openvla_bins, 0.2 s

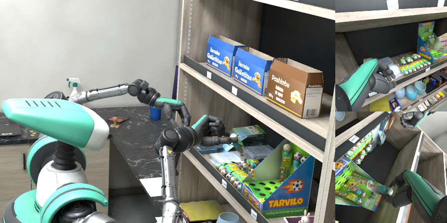R 189 75 1543, 100 8 4, -1 -37 93, 9, tips 16 31 124, 16 64 125, 7 45 62, -10 42 56, -22 42 51. L 50 58 1895, 33 93 -19, -94 31 -13, 5, tips 15 -37 125, 21 -57 125, 4 -57 125, -13 -57 122, -28 -60 109. Base. Camera 745, 5 -95 -30

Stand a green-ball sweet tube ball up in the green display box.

130 130 123 128 128 128 0 128 128 128 128 128 128 128 128 128 128 128 128 128 128 128 128 128 128 128 128 128 14 128 128 128 128 128 128 128 128 128 128 128 128 128 128 128 128 128 128
